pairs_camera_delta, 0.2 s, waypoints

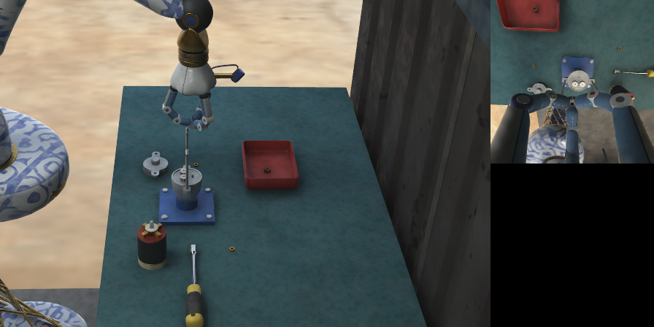R -108 -81 1702, -4 82 57, -41 51 -76, 10, tips 0 -13 132, 12 6 132, -11 6 132. Base. Camera 1113, 4 -82 -57

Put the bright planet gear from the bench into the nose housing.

position x=+0 y=+44 z=+9 rotation rx=-0.1 ry=+1.2 rz=+0.9 grip=-10 thumb thumb_x=+0 thumb_y=+5 thumb_z=-4 index index_x=-9 index_y=-4 index_z=-6 middle middle_x=+8 middle_y=-4 middle_z=-6 | base forward=+0 left=+0 turn_left=+0.0
